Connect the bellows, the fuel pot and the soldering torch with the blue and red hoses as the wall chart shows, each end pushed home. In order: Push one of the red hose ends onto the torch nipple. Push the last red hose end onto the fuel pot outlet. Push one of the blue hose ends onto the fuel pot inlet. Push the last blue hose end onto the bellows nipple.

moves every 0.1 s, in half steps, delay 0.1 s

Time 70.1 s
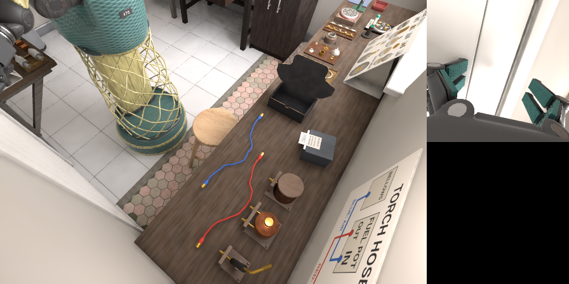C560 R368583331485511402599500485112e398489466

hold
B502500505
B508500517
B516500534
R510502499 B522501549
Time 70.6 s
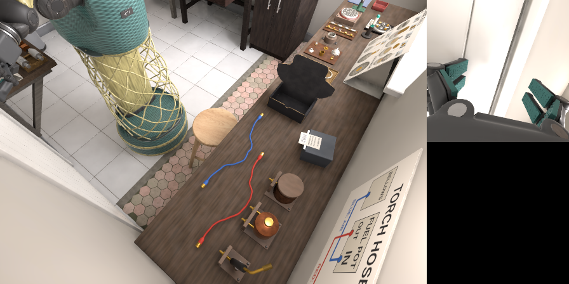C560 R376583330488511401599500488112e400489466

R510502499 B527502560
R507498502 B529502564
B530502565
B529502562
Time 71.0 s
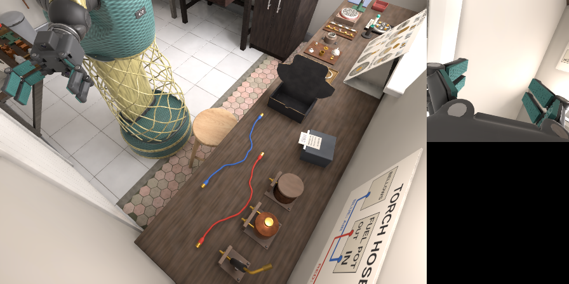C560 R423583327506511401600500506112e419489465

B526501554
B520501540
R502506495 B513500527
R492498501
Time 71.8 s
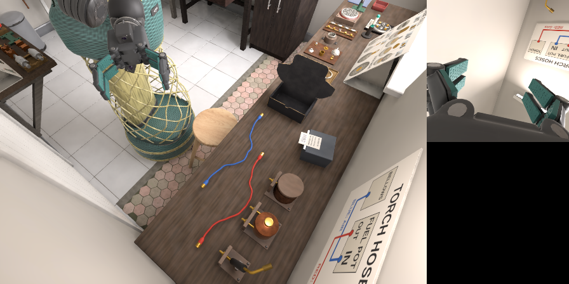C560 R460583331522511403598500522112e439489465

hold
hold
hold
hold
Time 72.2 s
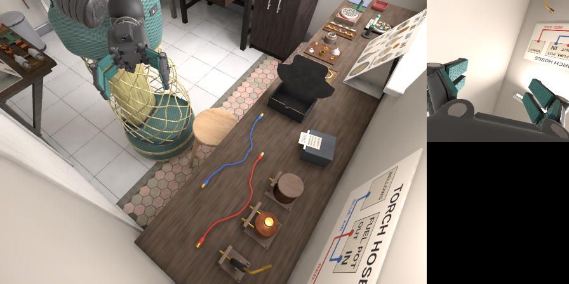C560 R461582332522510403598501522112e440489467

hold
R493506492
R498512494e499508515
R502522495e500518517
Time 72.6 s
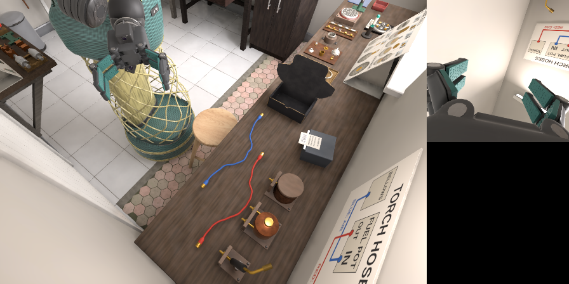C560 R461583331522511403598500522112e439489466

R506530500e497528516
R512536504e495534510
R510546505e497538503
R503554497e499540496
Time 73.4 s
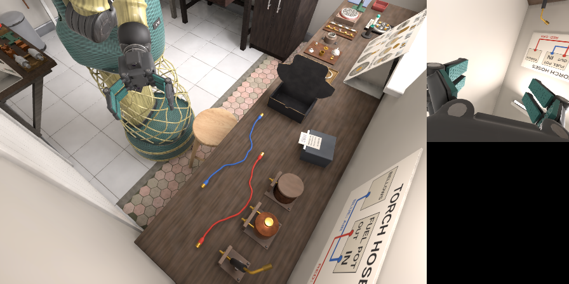C560 R460600331522511403598500522112e441505466

R507542502e489536504
R504542499e489536504
R501544496e491538503
R501546497e491538503
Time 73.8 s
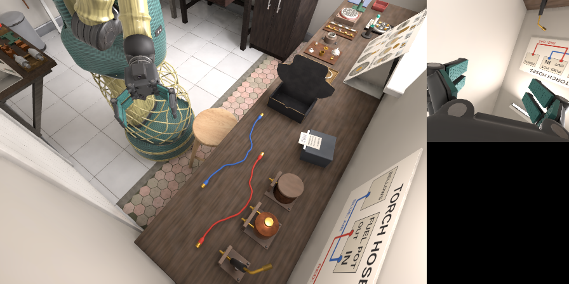C560 R461609331522511403598500522112e441514466

R502546499e492538501
R502544499e491536503
R501542497e491536503
R501544497e491536503
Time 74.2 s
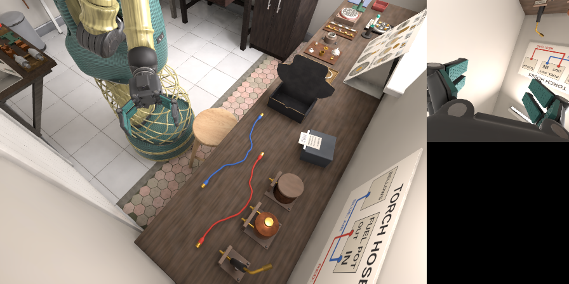C560 R461617331522511403598500522112e441523466

R502544499e489536504
R502544499e489538504
R502542499e489538504
R504542499e491536503
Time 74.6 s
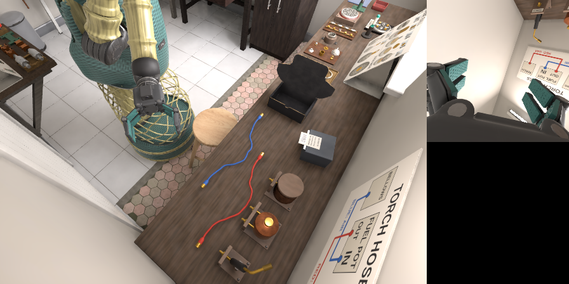C560 R461627331522511403598500522112e441532466

R504544499e492536503
R502542499e491536503
R501534497e484534510
R501524497e481526511
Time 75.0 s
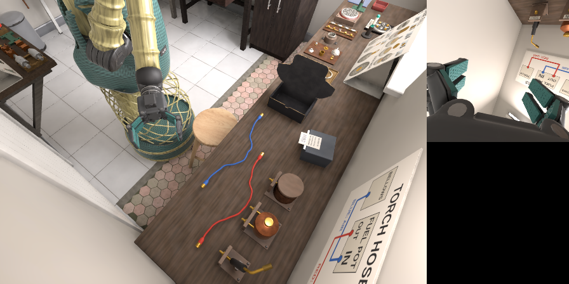C560 R461636331522511403598500522112e441540466

R502514499e486512507
Re491500503
hold
hold
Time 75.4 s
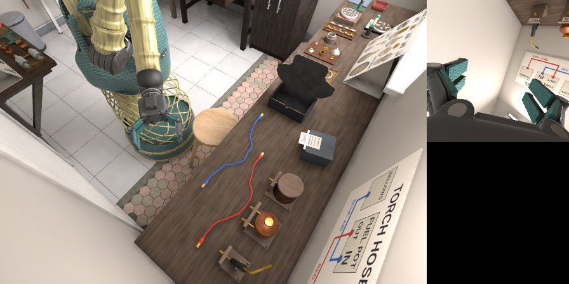C560 R461637331522511403598500522112e440544468

hold
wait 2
R503506497502500499500
R503506497503500497500
R504508494504500492500e493496498
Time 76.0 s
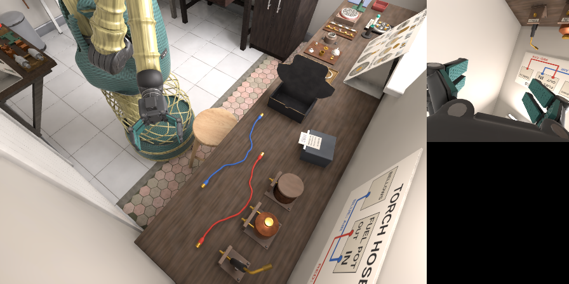C560 R461638331522511403598500522112e440544467

R506510492505500490500e494498496
R509512490507502489500e491496493
R511512490508502487500e490494491
R511512488511502483500e490494489
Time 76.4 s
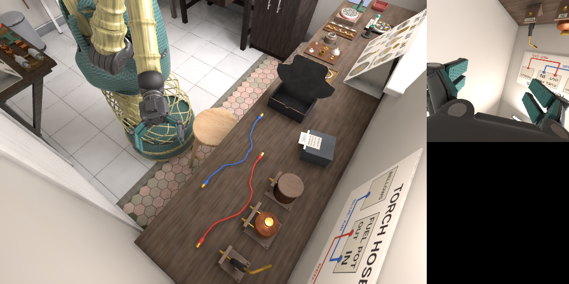C560 R462639330522513403597492521112e440544466

R512516485512502481500e488494485
R514518485513502478500e487494481
R515518484515504476500e487494481
R515518484516504473500e486492479
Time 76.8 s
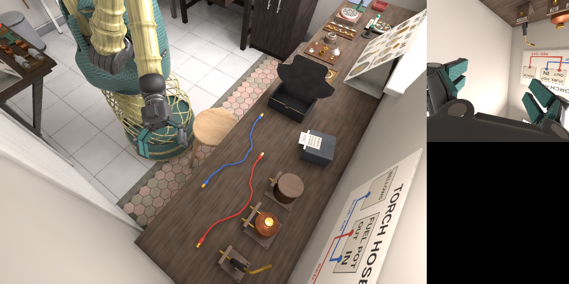C560 R465642326523519405595474517112e439544462

R515520482517504471500e488494477
R516524479519506470500e487494475
R518524479520508467500e484494474
R519524481522508467500e484492472
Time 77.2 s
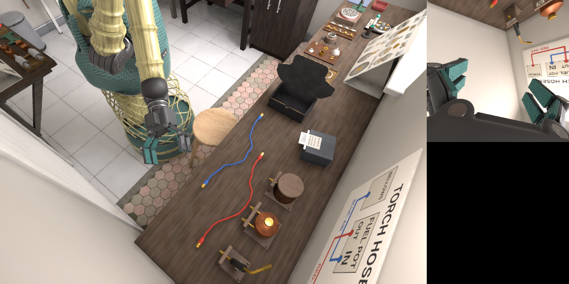C560 R468646323524527407587451508112e439543456

R520524480523510464500e483492470
R520526478523512464500e484494467
R519528476525512462500e483496466
R519528476526514461500e481496464
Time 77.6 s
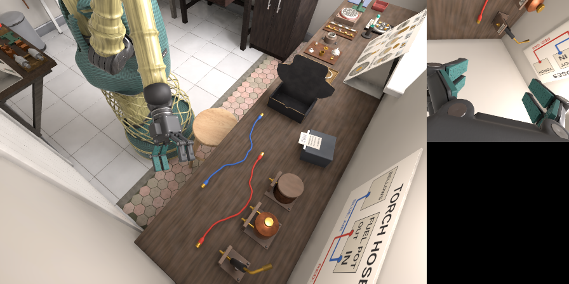C560 R472651318525536410570429491112e438543449

R519528476526516461500e480494462
R520528478528518460500e482496462
R520528478528520460500e480496462
R518528479530522460500e480498461
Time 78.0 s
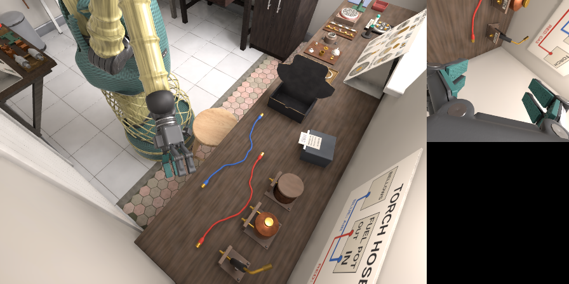C560 R476656313526546415543416467112e437543441

R517530477530522460500e479498459
R517530477530524460500e480500456
R517530477530526460500e478500457
R517528477530528460500e478502457
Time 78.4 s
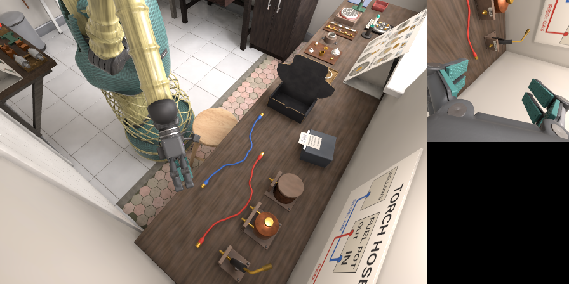C560 R479661309528555421513417446112e435544432

R515530478533530461500e478502457
R513530478533532463500e478502457
R513528478532532463500e476502457
R512526481530534466500
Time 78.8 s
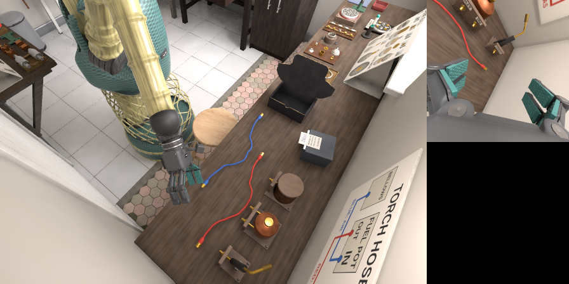C560 R482668304529566431470437428112e433546422

R510526480530536466500
R510526480530536466500
R508528480531536468500
R506526481532536472500e477508459
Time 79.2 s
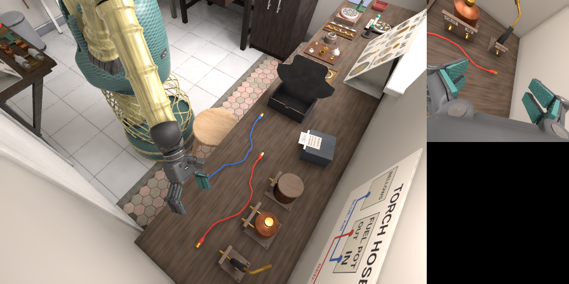C560 R484672300529573438441463428112e430548412

R506524481530538472500e475508460
R504524482529538475500e475508460
R502524482529538475500e476508462
R502522482528538477500e476510464
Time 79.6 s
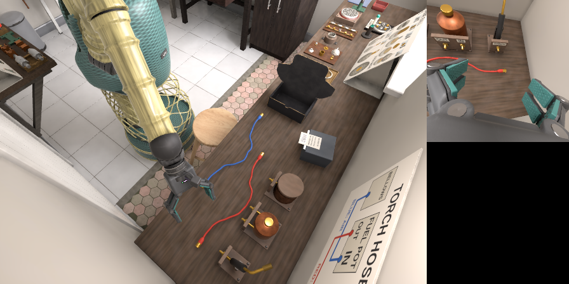C560 R485678295529581449416497446112e428551403

R500520483527538480500e477510466
R498520484527538482500e478510468
R499520485526538482500e478510468
R499520485524536485500e478510469
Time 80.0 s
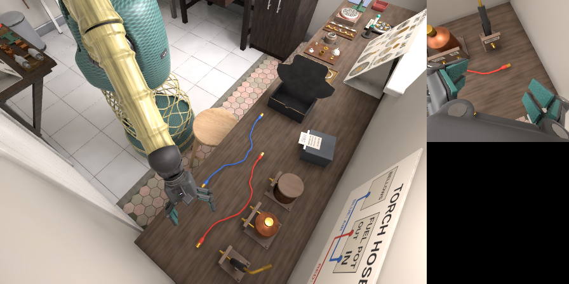C560 R485681292529586457406517471112e425554395

R497518486522534486500e479510471
R495518487522534486500e478508474
R495516487521532488500e478508474
R495516487520530491500e479508476
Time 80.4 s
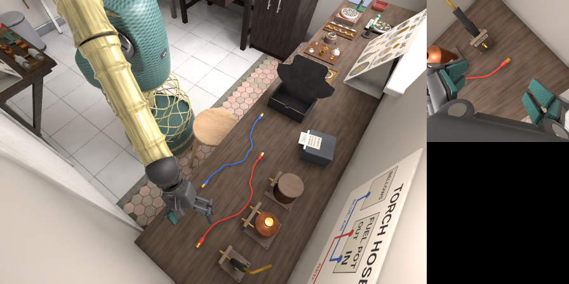C560 R484685289529590466405532505112e423557388

R496514489518528491500e480508480
R497514491516528492500e481508481
R497512491514526493500e483506483
R497510491515522495500e484506485
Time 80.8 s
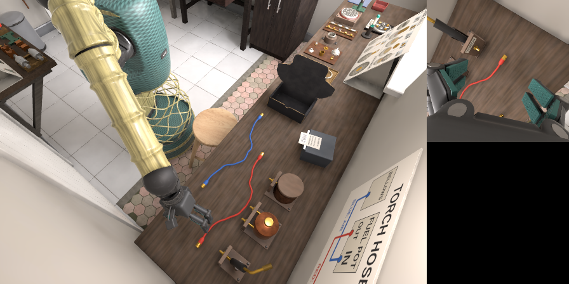C560 R482687287528592472410535527112e421560383

R497510491513520495500e485506486
R497510492511520496500e483504489
R496510495509516497500e483502489
R496510495508514497500e487502492
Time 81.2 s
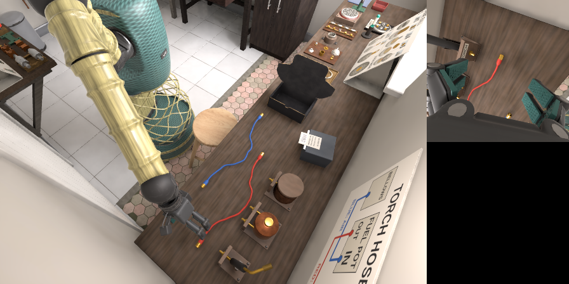C560 R481689285527593477419535547112e419562379

R498508494508512497500e487500494
R501506496506510498500e488500496
R501504497504506501500
R500504500503504501500
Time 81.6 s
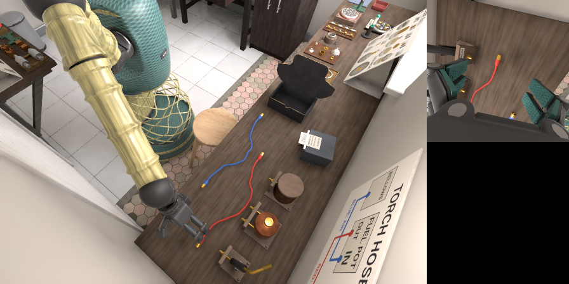C560 R480690284527594480424534555112e418563377

hold
hold
hold
hold
R504504499
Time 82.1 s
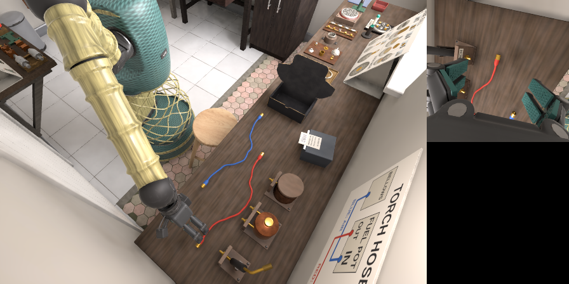C560 R480690284527594480424533556112e419563377

hold
R504506499
hold
hold
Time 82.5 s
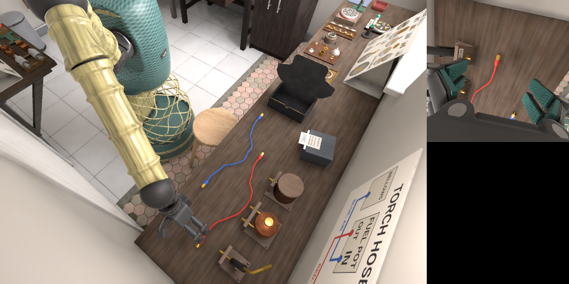C560 R480691284527594480424533556112e419564377

hold
R506510498500500500493
R507520495500500500472
R511534490
R514544486500500500472
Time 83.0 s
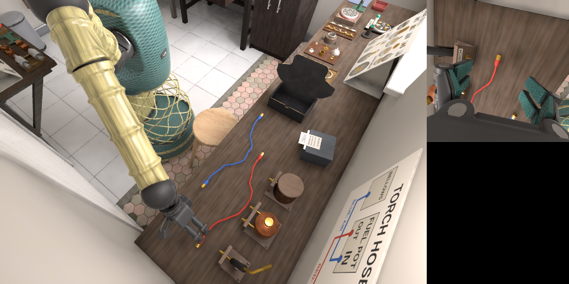C560 R481692284527594480424533556090e420565376

R516552486500498500500
R518554485499498498468
R518554485
R518552485500500500478
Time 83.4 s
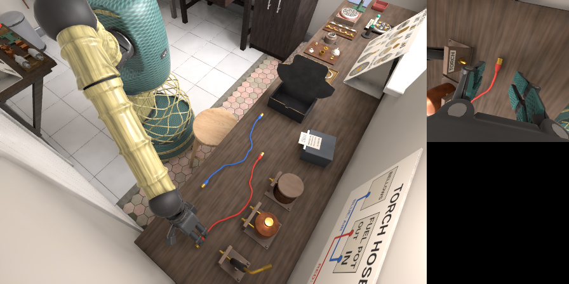C560 R484701281527594480424533555059e423571370

R517546488
R514538491500500500494
R509530495
R505522496
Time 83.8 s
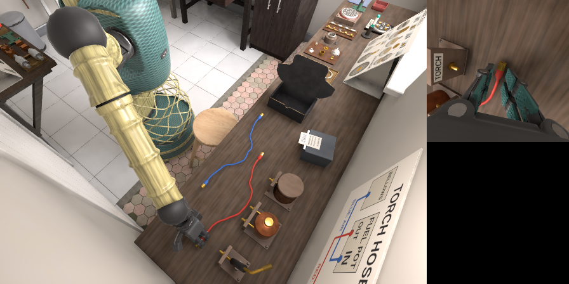C560 R488712278527594481424533555024e427578364

R504512499
R504504499
R504504499500498500476
hold
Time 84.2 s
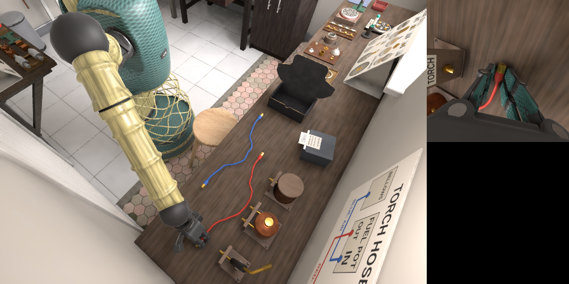C560 R488714277527594481424533555024e428580363

hold
hold
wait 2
R500494500
R498484501498498501500
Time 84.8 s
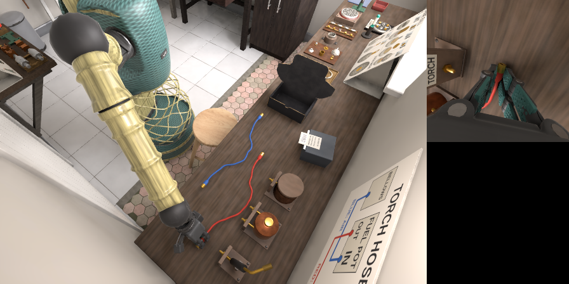C560 R488714277527594481423533555015e427580363

R496472501494490502500e474476511
R495468498491482505500e472474512
R492474494488476508500
R494482494486472509500
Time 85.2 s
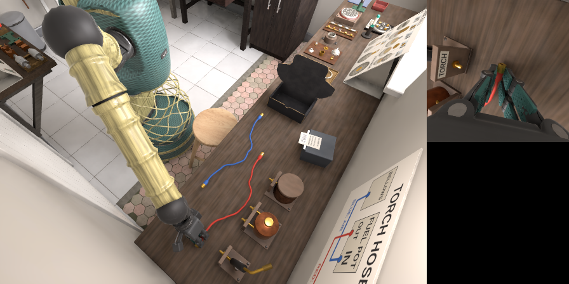C560 R487709277527594479419534548015e424577365

R495488493485470512500
R495492491485468512500
R495492491485468512500
R495494491485468512500
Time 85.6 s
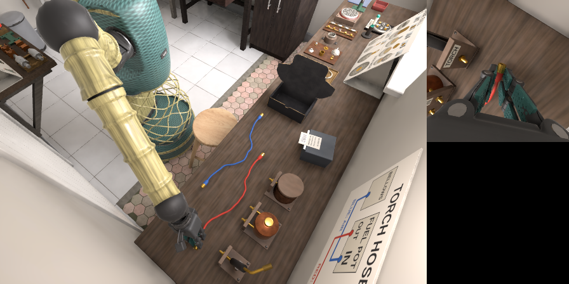C560 R486705276525593475408531524015e423574366

R495492491485470512500
R497494491485470512500
R497492492486470514500
R495494493486470515500
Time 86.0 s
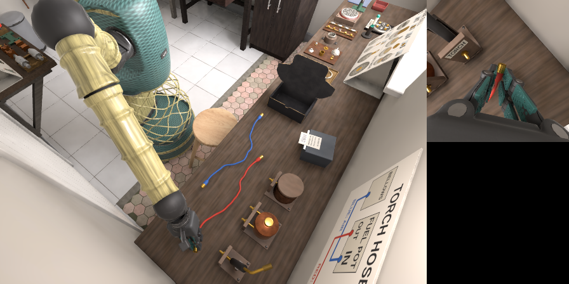C560 R484703274524592470403526502015e421573367

R498492494486468515500
R499492496487468517500
R499492498489470517500
R500492500490472519500
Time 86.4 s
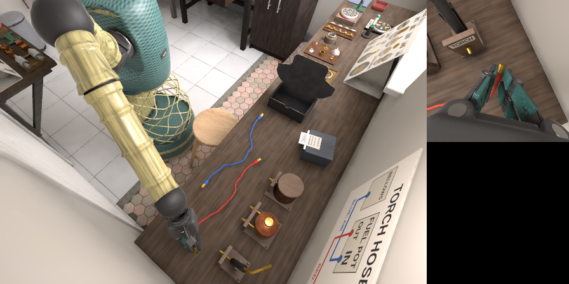C560 R483701273521592465404511473015e421572369

R501492502490470520500
R504492505493470522500
R505492507495474521500
R507494508496478518500
